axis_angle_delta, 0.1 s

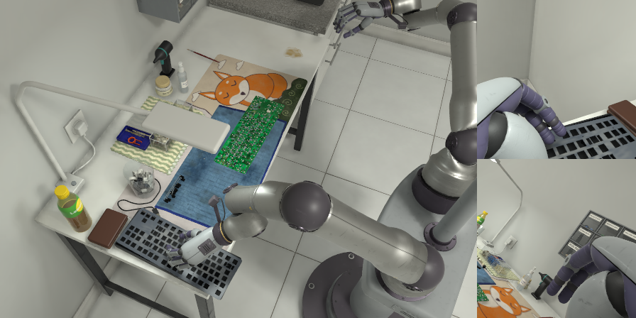R 535 -517 203, 49 46 -74, 53 51 67, 33, tips 16 26 137, 25 76 137, 6 76 138, -14 78 134. L 592 421 70, 70 -4 -71, -6 -100 0, 33, tips 16 -26 137, 25 -76 138, 5 -76 137, -14 -77 134. Camera 177 759 1193, 31 -49 -81, -85 -53 0

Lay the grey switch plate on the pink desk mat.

right position: 0.0 0.0 0.0; gripper: 3.3; thumb: 0.0 0.0 0.0; index: 0.0 0.0 0.0; middle: 0.0 0.0 0.0; ring: 0.0 0.0 0.0
left position: 0.6 0.1 -1.8; rotation: 0.87 -0.50 0.05 0.1; gripper: 3.3; thumb: 0.0 0.0 -0.1; index: 0.0 0.0 0.0; middle: 0.0 0.0 0.0; ring: 0.0 0.0 0.0
